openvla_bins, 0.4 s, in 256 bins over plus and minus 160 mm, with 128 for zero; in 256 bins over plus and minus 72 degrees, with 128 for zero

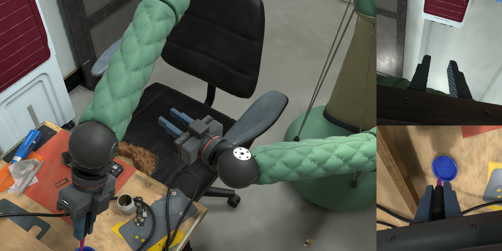R -217 217 770, -21 87 44, 53 -27 80, 15. L -45 -18 877, -72 -51 47, -70 54 -48, 28. Camera 817, -1 -67 -74

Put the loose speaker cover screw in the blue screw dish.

131 127 134 132 106 116 0 128 128 128 128 128 128 65
